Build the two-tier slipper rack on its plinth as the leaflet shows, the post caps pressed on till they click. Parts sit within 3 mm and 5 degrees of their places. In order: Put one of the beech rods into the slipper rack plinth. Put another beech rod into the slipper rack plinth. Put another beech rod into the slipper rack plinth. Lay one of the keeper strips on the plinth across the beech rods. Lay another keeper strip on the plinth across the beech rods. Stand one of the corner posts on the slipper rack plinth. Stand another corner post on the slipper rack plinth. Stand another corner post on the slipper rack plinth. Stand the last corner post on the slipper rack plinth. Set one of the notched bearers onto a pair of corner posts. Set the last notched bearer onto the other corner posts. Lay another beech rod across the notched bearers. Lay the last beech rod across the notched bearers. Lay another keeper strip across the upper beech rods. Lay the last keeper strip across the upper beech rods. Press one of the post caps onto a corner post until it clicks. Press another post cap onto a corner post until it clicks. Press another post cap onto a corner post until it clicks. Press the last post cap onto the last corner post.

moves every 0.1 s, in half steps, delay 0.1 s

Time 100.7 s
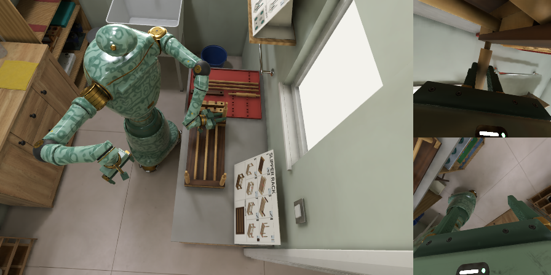C565 R412752325500600500444500417110e345721336 L533800427592522533466498594023e497737458

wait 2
L499508501
L499518501
L499520501
L500514500500500500512
hold
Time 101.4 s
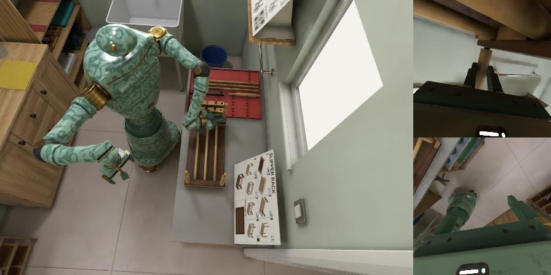C565 R412752325500600500444500417110e345721336 L533802427592522533466498594023e497740458

hold
hold
hold
hold
L480492495
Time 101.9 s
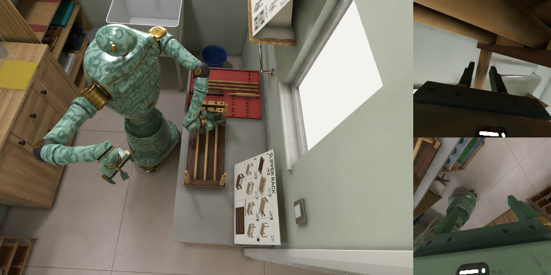C565 R412752325500600500444500417110e345721336 L533804427592522533466498594035e497741458

L460486487
L452478484
L456470485
L473454493500498500500
